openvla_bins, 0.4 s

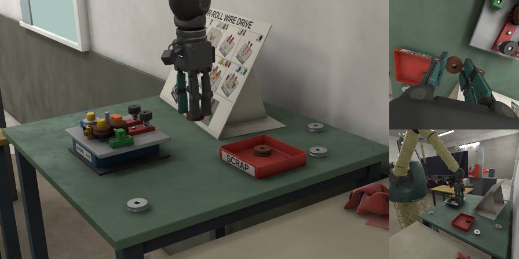R 0 -51 1329, 4 94 34, -52 -27 81, 36. Base. Camera 1379, -5 -94 -34

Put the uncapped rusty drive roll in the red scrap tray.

203 147 109 127 130 129 69 128 128 128
